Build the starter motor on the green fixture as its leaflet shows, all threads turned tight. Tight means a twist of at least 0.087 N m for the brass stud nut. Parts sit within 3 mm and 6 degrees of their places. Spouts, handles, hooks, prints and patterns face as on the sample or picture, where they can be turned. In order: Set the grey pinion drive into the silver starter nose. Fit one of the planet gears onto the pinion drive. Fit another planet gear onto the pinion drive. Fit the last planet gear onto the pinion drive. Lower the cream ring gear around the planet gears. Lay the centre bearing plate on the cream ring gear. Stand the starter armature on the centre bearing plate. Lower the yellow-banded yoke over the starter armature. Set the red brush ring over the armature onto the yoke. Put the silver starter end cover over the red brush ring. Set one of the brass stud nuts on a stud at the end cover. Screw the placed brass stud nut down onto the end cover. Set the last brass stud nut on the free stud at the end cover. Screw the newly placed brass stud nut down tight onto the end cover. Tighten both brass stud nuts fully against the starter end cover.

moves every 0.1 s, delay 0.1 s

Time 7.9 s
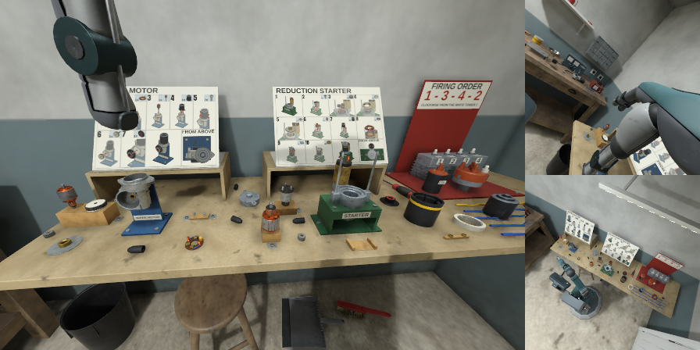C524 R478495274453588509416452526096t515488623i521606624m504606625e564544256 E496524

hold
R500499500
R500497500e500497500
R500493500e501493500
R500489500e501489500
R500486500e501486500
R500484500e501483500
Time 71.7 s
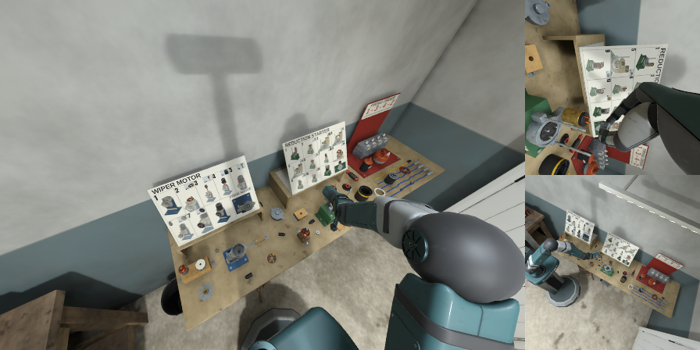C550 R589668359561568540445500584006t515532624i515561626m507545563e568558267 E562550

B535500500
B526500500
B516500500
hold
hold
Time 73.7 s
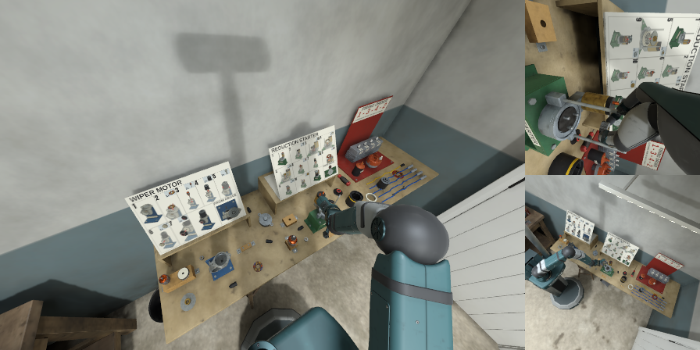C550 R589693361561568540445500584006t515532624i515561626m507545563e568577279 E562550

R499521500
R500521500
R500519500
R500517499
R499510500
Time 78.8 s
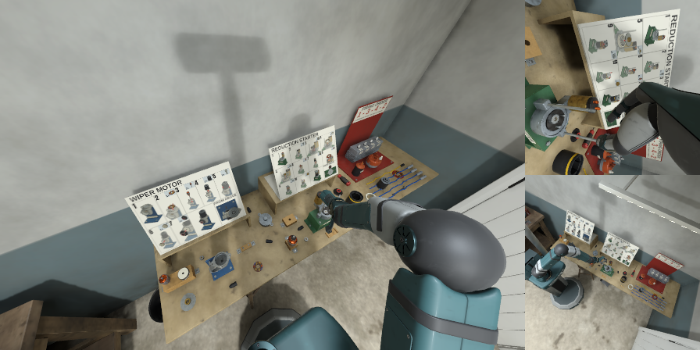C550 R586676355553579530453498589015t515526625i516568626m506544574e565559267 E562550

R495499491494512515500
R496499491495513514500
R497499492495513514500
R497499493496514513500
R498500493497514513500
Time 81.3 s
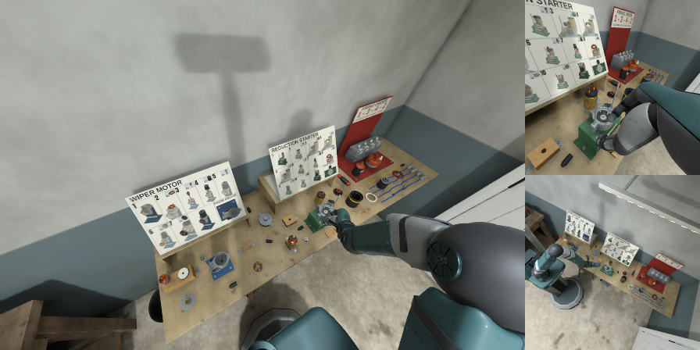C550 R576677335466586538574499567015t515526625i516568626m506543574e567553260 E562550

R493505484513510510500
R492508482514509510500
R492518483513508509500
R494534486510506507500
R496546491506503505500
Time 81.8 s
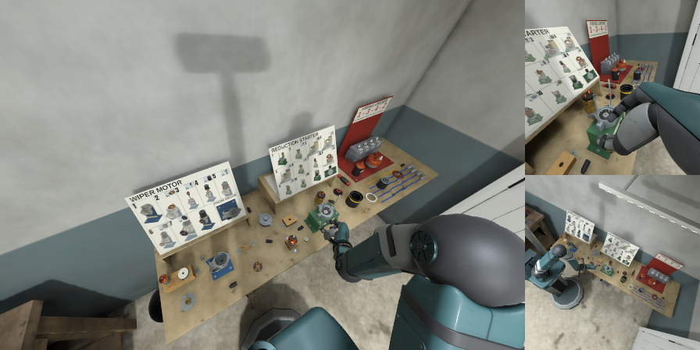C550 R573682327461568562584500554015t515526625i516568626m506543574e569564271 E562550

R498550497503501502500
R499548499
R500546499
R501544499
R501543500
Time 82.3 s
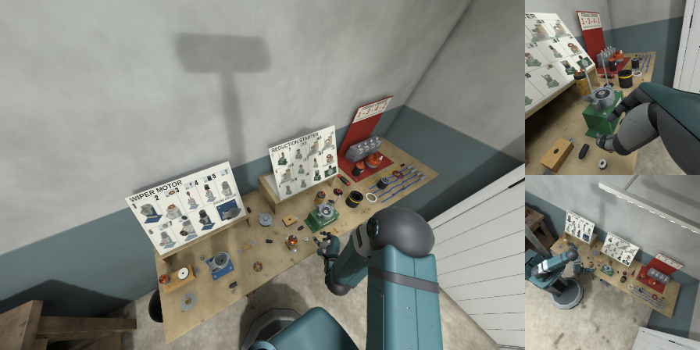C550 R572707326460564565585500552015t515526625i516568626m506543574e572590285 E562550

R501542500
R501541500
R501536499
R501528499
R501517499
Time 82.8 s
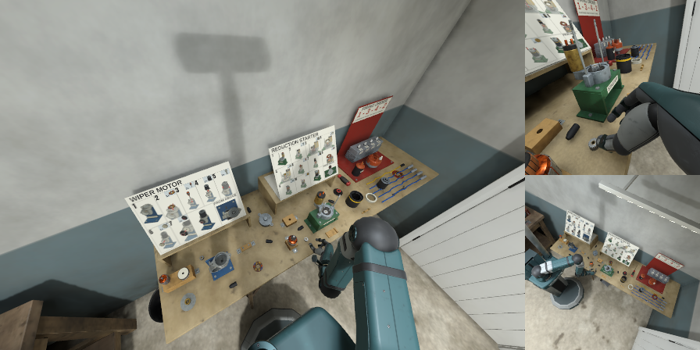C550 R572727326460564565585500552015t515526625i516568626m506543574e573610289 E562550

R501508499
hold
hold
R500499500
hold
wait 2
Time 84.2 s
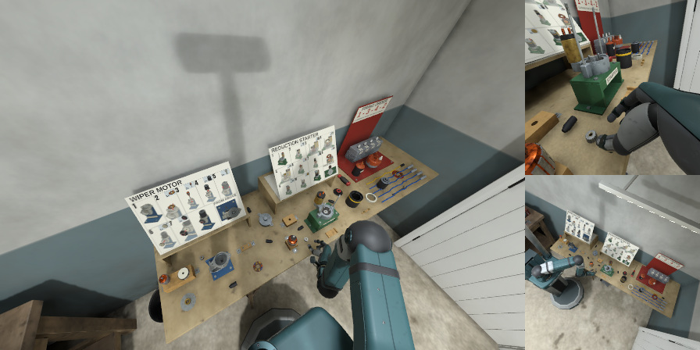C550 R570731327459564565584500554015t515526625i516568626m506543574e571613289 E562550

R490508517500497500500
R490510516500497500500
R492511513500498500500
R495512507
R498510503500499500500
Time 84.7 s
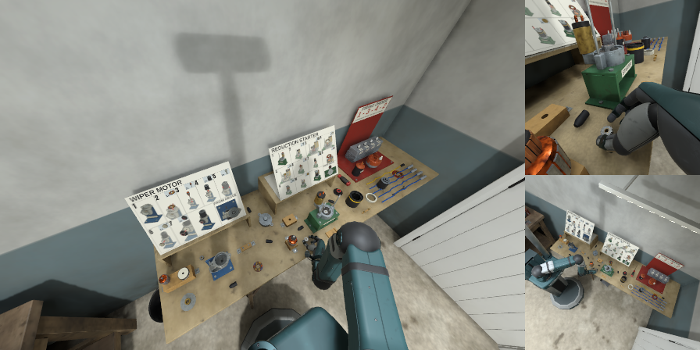C550 R566737334456564563582500557015t515526625i516568626m506543574e568618290 E562550

hold
R500501500
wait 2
Rt500506500i500493500
hold
Rt500506500i500493500
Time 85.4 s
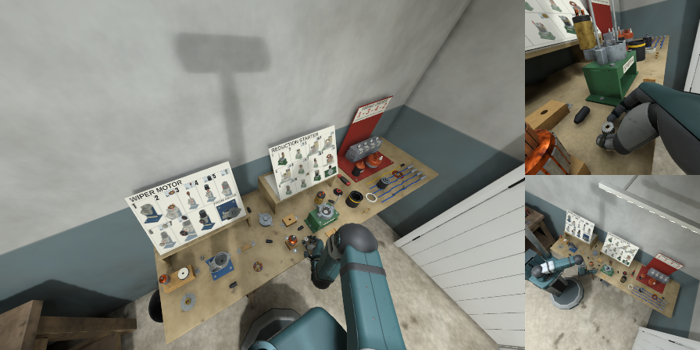C550 R566738334456564563582500558009t515530625i516563626m506543574e568619290 E562550

Rt500505500i501493500
Rt500502499i500495499
Rt500506498i501492497m500500498
Rt500509497i501491496m500500497
Rt501510497i501493497m500500497
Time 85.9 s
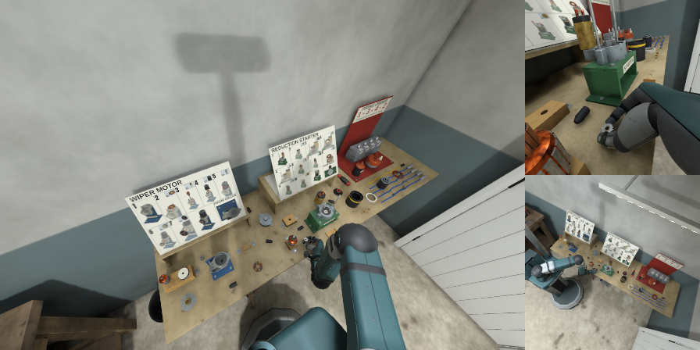C550 R566738334456564563582500558006t515530625i516560625m506544573e568619290 E562550

Rt501511498i501492498m500500497
Rt501509498m500500497
Rt501509498i502490498m500500497
hold
Rm500500497
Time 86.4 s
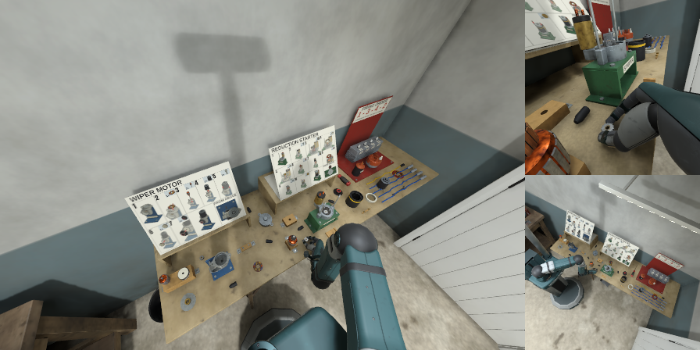C550 R566738334456564563582500558006t515532625i516561626m506544569e568619290 E562550

R501496499
R501490498m500500497
R505486492500501500500
R511485483500503500500m500500497
R514487480500504500500
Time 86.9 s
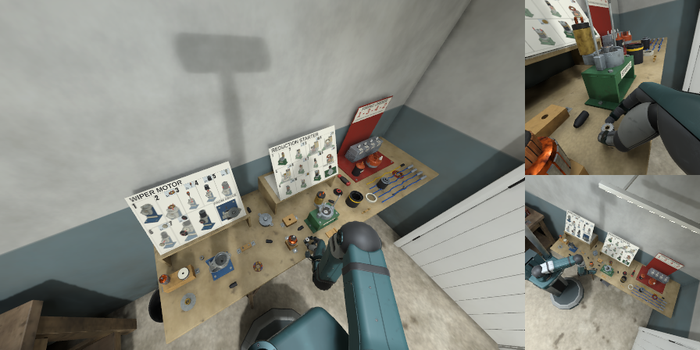C550 R568733331457564564583500556006t515532625i516560626m507544565e570614290 E562550

R512490482500504500500
R507494488m500501499
R503497495
hold
hold
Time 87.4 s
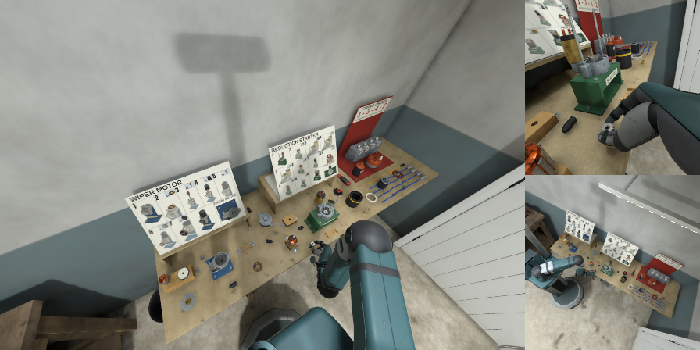C550 R571730326460564565585500553006t515532625i516560626m507545563e572612289 E562550

hold
hold
hold
R500501499
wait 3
R500492500
R500482500
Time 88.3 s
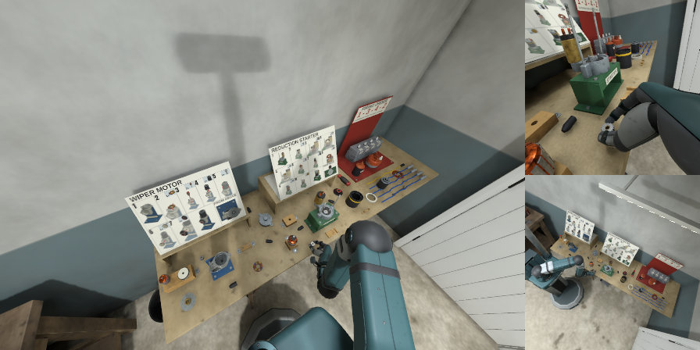C550 R571730326460564565585500553006t515532625i516560626m507545563e572611289 E562550

R500469500
R500459500499500501500t502509498
R500452501
R500448501
R502448503500501500500
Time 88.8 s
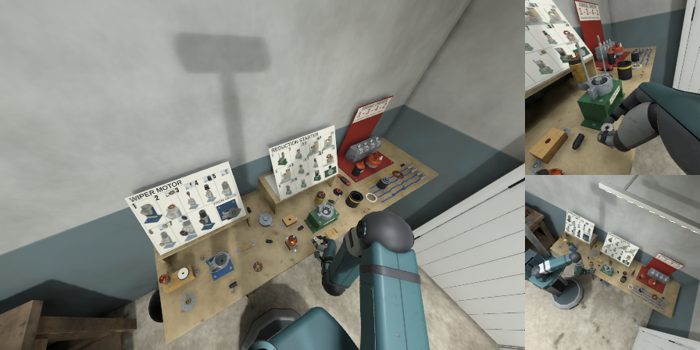C550 R572708326460565564585501552006t516531625i516560626m507545563e571589284 E562550

R507449506
R517456515500503500500
R526463524500505500500
R534470531500506501500
R538474533500506500500
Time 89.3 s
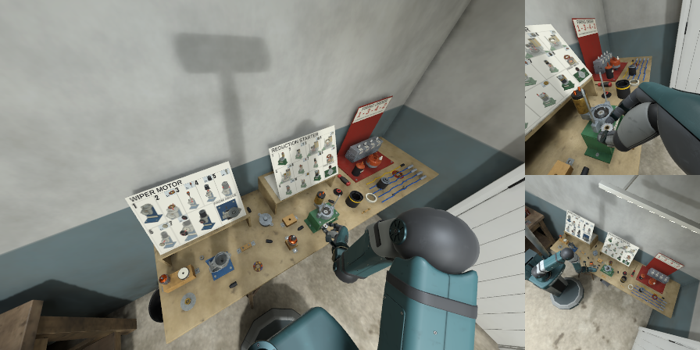C550 R582687336463565567588502547006t516531625i516560626m507545563e573568272 E562550

R540476533500506500500
R538480532500505500500
R531495527500504500500
R521513520
R510526512
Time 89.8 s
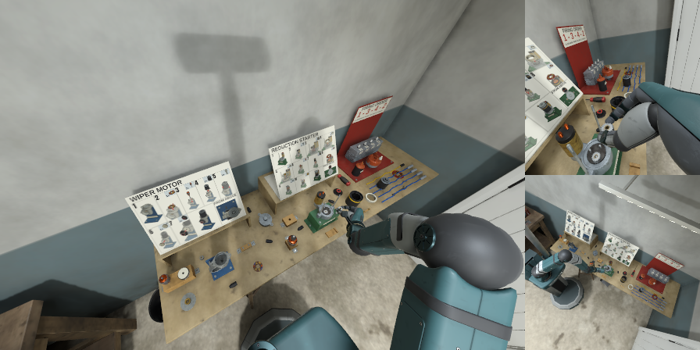C550 R598682351468565569591502540006t516531625i516560626m507545563e578568271 E562550

R503531507
R498532505500499500500
R496530508500498500500
R492524516500497500500
R489519522500497500500
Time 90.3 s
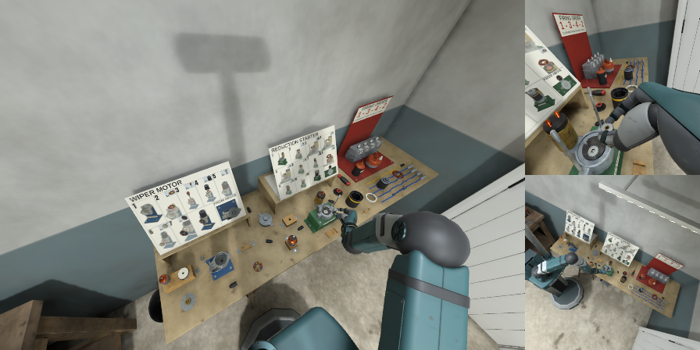C550 R596697356467565568591502542006t516531625i516560626m507545563e579582279 E562550

R487515525500496500500
R487513524500496500500
R491514518
R495514511500498500500
R498509505
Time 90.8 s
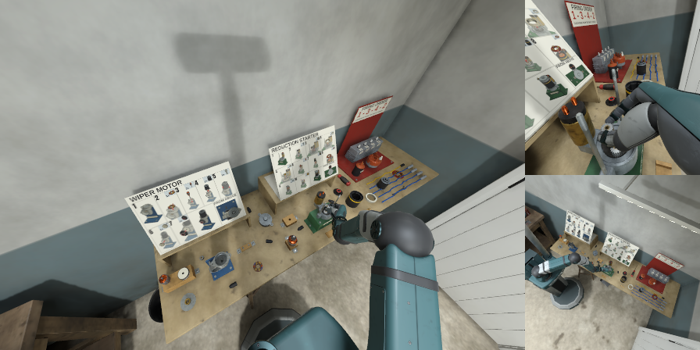C550 R591705366463565566588502547006t516531625i516560626m507545563e576591284 E562550

R499503502
R500500500501500500500
hold
hold
hold
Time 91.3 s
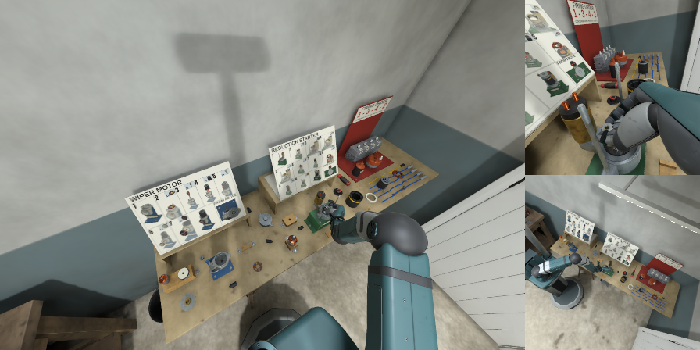C550 R591706367463565567588501547006t516531625i516560626m507545563e576593284 E562550

hold
R500501500500499499500
R500503500500499498500
R500506500
R500507499
R500507499
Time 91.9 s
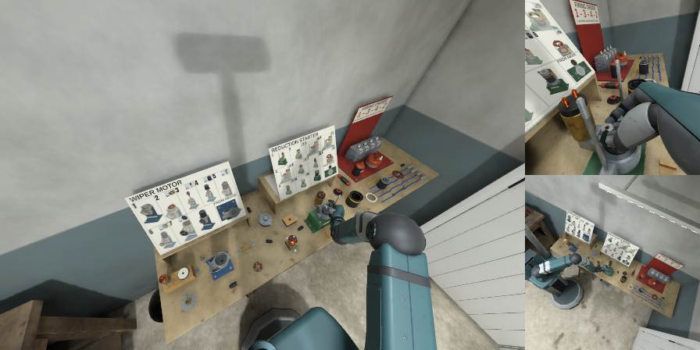C550 R591708367464565566588500548006t516531625i516560626m507545563e576595285 E562550

R500506499
R500504500
hold
hold
hold
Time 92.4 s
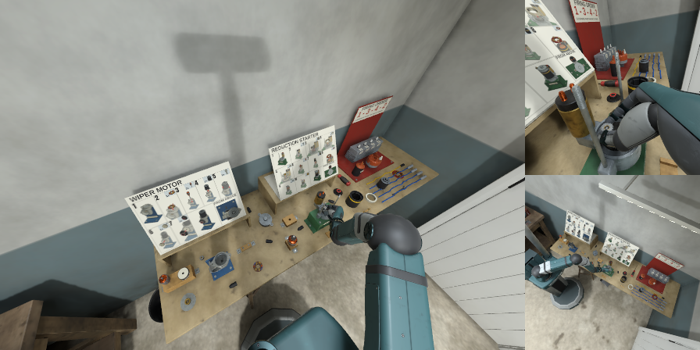C550 R591710367464565566588500548006t516531625i516560626m507545563e577596285 E562550

Rt500505499i500495499
Rt500499500i500499500
Rt500498500i500502500
Rt500496500i500504500
Rt500495500i500507499m500500502
Rt499497499i499505499m500497504
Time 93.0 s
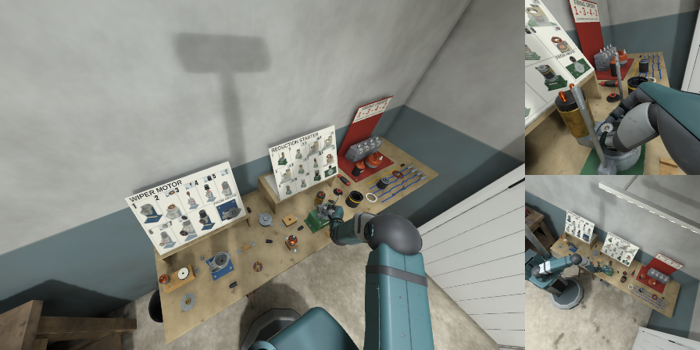C550 R591710367464565566588500548011t516528625i516564627m507545563e577596285 E562550

Rt499500499i499502499m500500505
Rm500500506
Ri500499500m500500505
Rm500501504
R500496499m500500502
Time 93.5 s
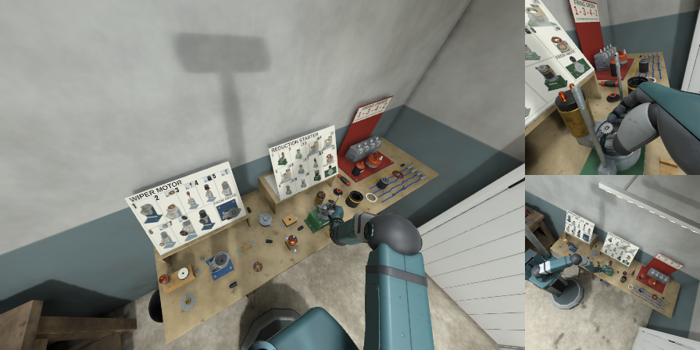C550 R591710367464565566588500548013t515527624i515567626m507543571e577596285 E562550

R500488499m500500502
R503480494500501500500
R507476485500502500500m499500502
R512476476500503500500
R515479469500504500500m500500501
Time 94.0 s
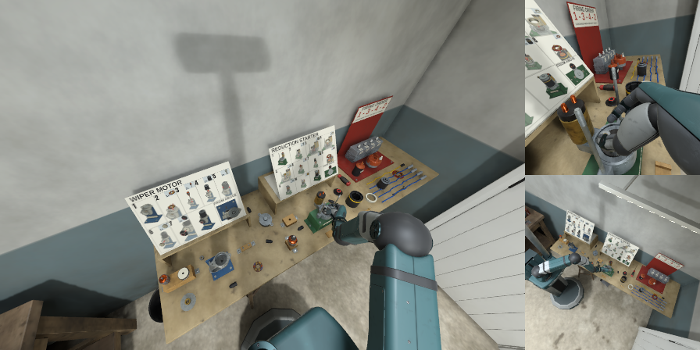C550 R593702363465565567589500547013t515527624i515567626m506543573e578586281 E562550

R515478471500504500500
R511470479500503500500
R507463487500502500500
R503460493
R502464496500501500500
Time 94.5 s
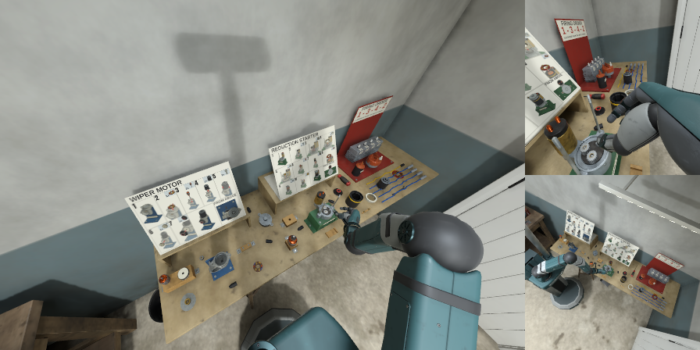C550 R599686352469565569591500541013t515527624i515566626m506543574e579570272 E562550

R501471497
R501482498
R500492500
hold
hold
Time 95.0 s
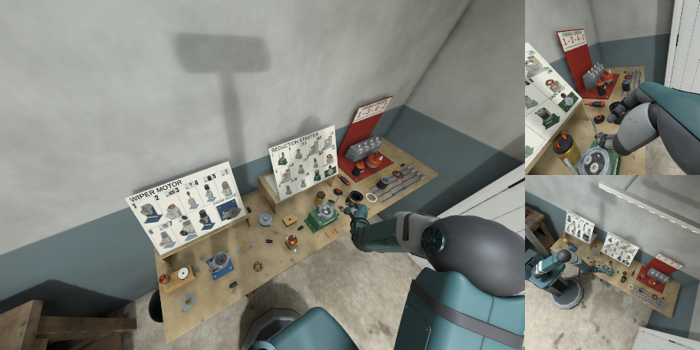C550 R599676351469565569591500541013t515527624i515566626m506543574e577564268 E562550

hold
R495500498498498499500t500497501i500503500
R489501497496496498500
R482501497493494497500t500498500
R476502496491491496500
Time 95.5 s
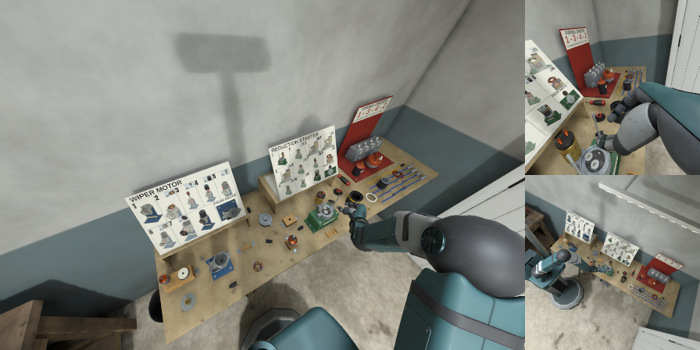C550 R596676350468569565590500544017t515524625i516569626m506543574e575562267 E562550

R472501495490489494500
R471502494489487493500
R471501495489486493500
R471502496489486493500
R473501496490485492500
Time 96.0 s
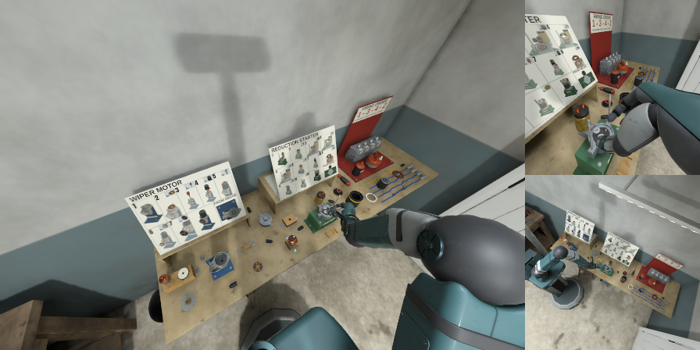C550 R582678346465583544578500562017t515524624i516569626m506543574e569557264 E562550

R474501497491485492500
R475501497492485492500
R475501497492485492500
R476502496493484491500
R477502496494484491500
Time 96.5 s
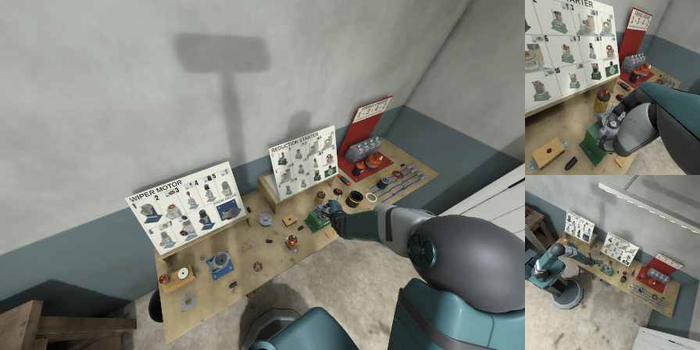C550 R570679344470593522559500581017t515524624i516569626m506543574e563555263 E562550

R477502497495484491500
R478502497495484491500
R477502497496483491500
R478501496496483491500
R478501496497484491500
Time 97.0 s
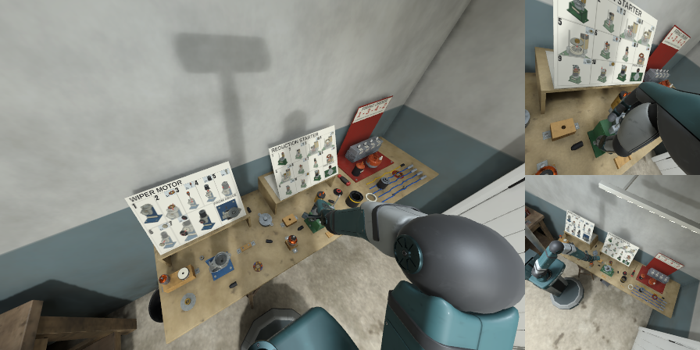C550 R559680341482598506533500595017t515524624i516569626m506543574e558554263 E562550

R478501496498484491500
R478502496498483491500
R478502495499483491500
R478502495500483491500
R478502495500483492500
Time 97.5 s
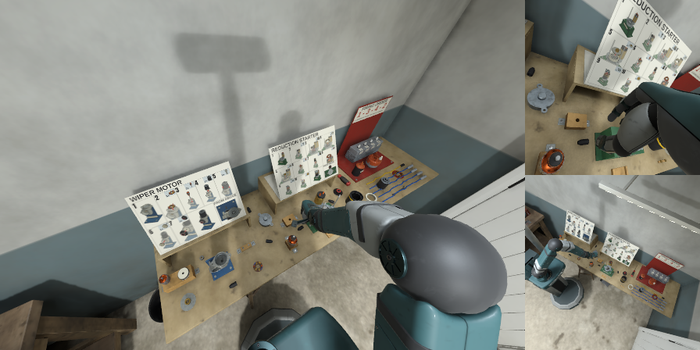C550 R549681338498600500503500600017t515524624i516569626m506543574e553554263 E562550

R477502495500484492500
R477503494501484492500
R479503494501484492500
R481502494501486493500
R485501496501490495500
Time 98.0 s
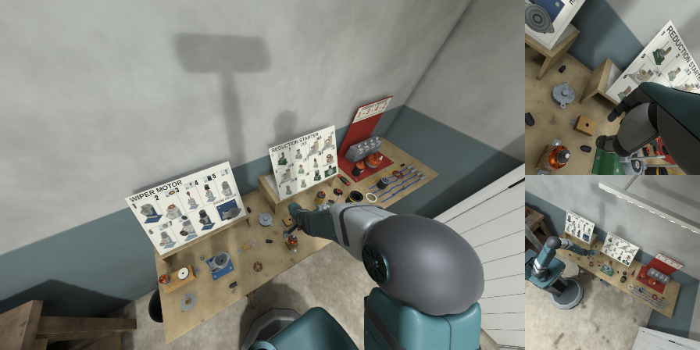C550 R539683336513599503473500596017t515524624i516569626m506543574e548554263 E562550

R489501497501493497500
hold
R497500499501499500500
hold
hold
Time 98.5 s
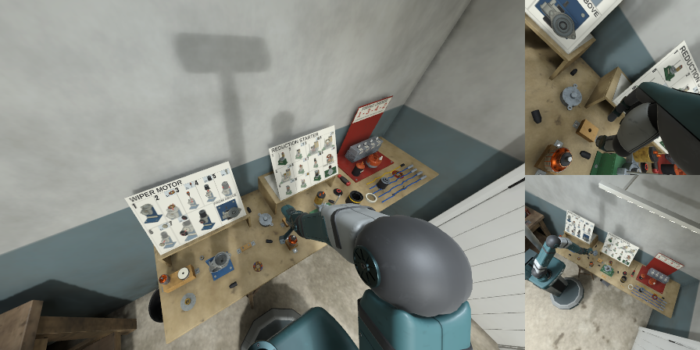C550 R535683335516599506465500594017t515524624i516569626m506543574e546554262 E562550

hold
B495500500
B487500500
B476500500
B466500500
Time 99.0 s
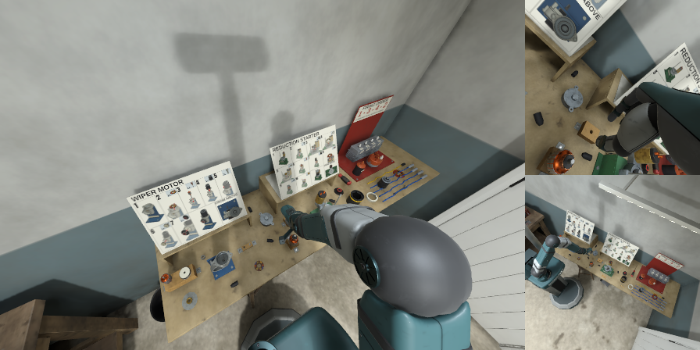C550 R535683335516599506465500594017t515524624i516569626m506543574e545554262 E562550

B457500500
B450500499
B443500499
B437500499
B433500499
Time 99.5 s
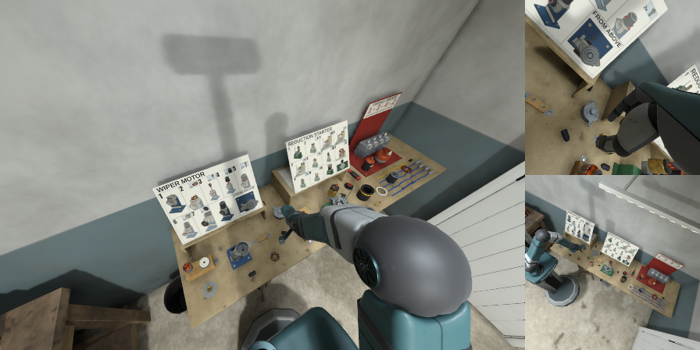C550 R535683335516599506465500594017t515524624i516569626m506543574e546554262 E562550

B430500499
B429500499
B428500499
B429500499
B432500499
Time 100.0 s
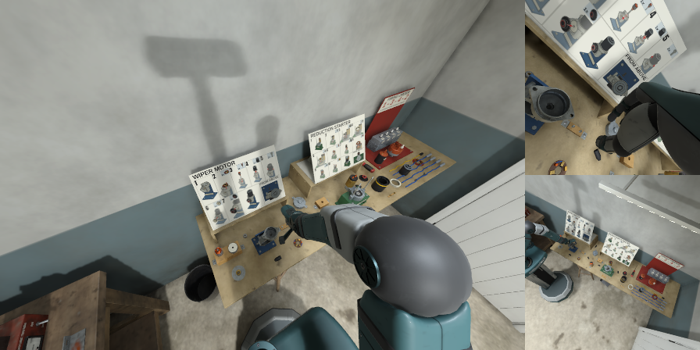C550 R535683335516599506465500594017t515524624i516569626m506543574e546554262 E562550

B436500499
B442500499
B448500499
B456500499
B465500499
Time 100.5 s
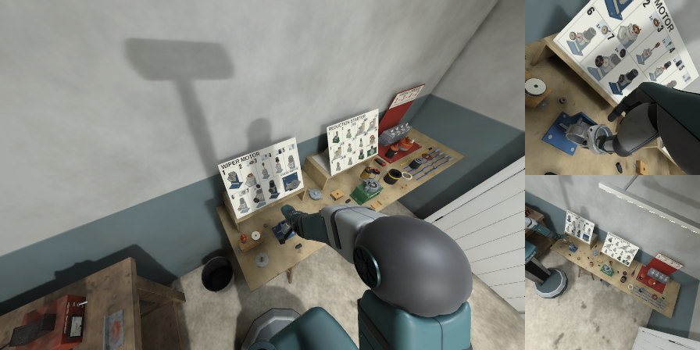C550 R535683335516599506465500594017t515524624i516569626m506543574e547554263 E562550

B474500500
R502500501 B484500500
hold
hold
hold
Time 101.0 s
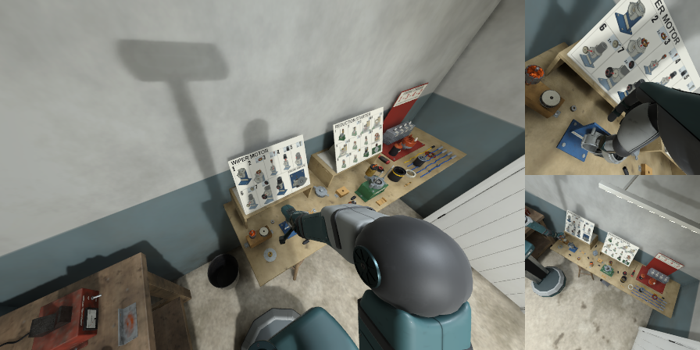C550 R535683335516599506465500594017t515524624i516569626m506543574e546554262 E562550

hold
hold
R496506500500499500500
R493515502500498500500
R489525505500497500500
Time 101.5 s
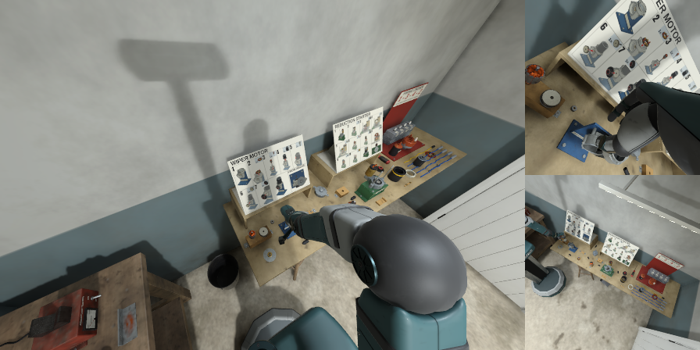C550 R534686335516599506464500593017t515524624i516569626m506543574e545556264 E562550

R486533507500497500500
R487538510500497500500
R490539513
R491538515
R492537515500499500500
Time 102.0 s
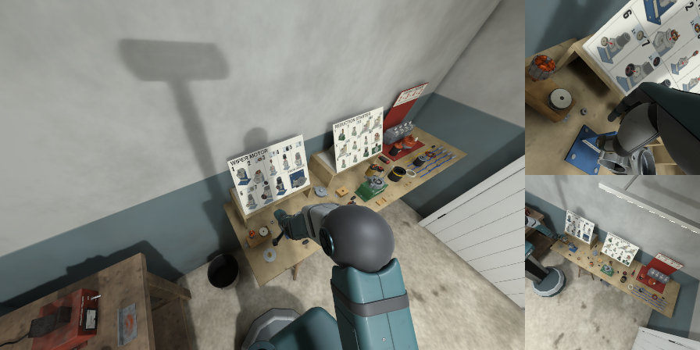C550 R528705341516599506461501592017t515524624i516569626m506543574e541572276 E562550

R492537516
R493537515501499500500
R493537515
R493534514
R494527512
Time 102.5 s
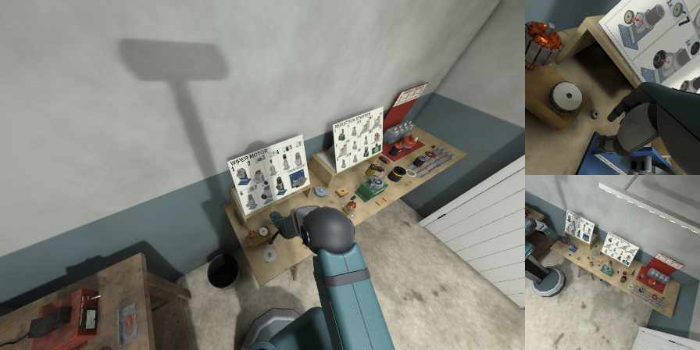C550 R524724349516599507459500591017t515524624i516569626m506543574e538591285 E562550

R496520508
R498510504501499500500
hold
R500500500500500500500
hold
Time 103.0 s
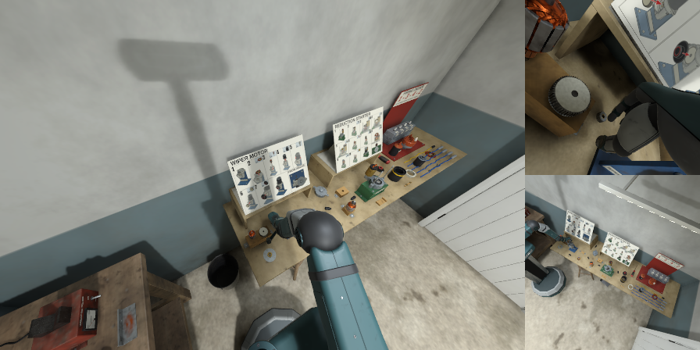C550 R523729352516598507459500591017t515524624i516569626m506543574e537596287 E562550

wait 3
R501499499
hold
hold
R501500500
hold
hold
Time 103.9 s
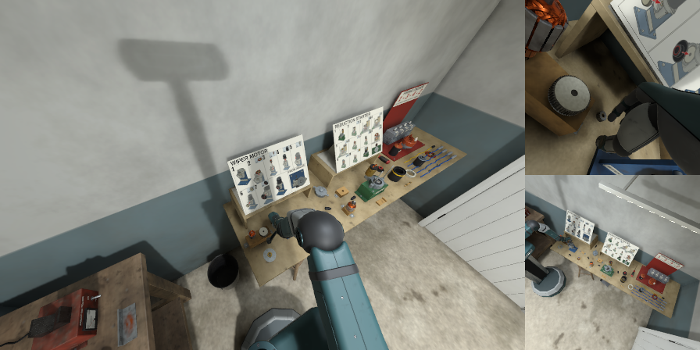C550 R524729351516598507459500591017t515524624i516569626m506543574e538596287 E562550

R498504505
R495509511
R493513516500499500500
R492515518
R493515515
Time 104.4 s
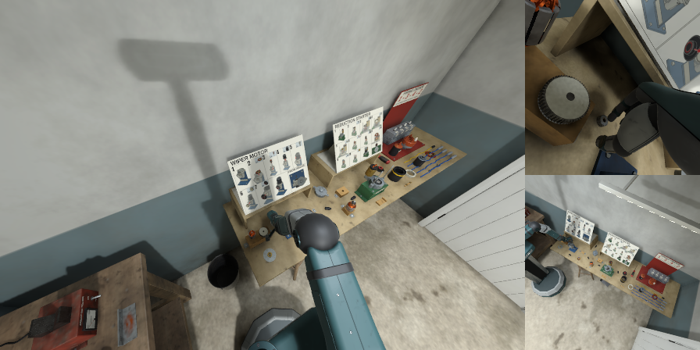C550 R521734357516598507458501591017t515524624i516569626m506543574e537603288 E562550

R495514510
R497508505
hold
hold
hold
Rt500505500i500495500
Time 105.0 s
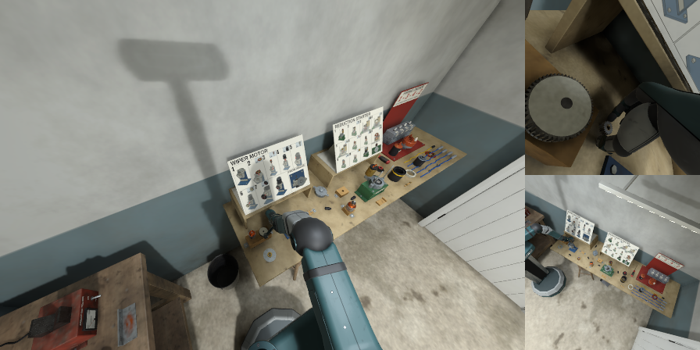C550 R520738360516599507458500591017t515524624i516569626m506543574e536609289 E562550

hold
Rt500505500i500494500
Rt500504500i500494500
Rt500504500i500494500
Rt500504500
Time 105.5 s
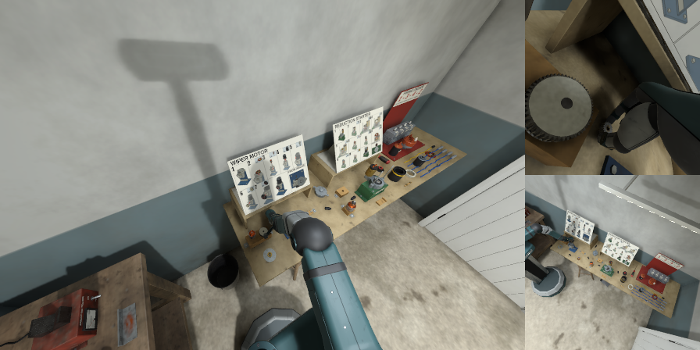C550 R520738360516599507458500591007t515530625i515562626m506543574e536609289 E562550

Rt500503499i500496498
Rt500507498i501492497m500500497
hold
Rt501509498i501492498m500500497
Rm500500497
